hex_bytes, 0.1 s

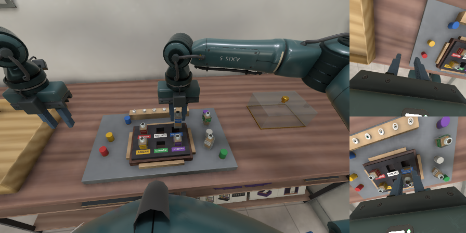R 10 349 346, 0 100 0, 100 0 6, 25. L -317 317 288, -1 100 1, 100 1 9, 36. Base. Camera 478, 0 71 70, 100 0 0

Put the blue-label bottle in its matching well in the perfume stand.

8187ED8688038177DCFFF800800800800800800ACF800800800
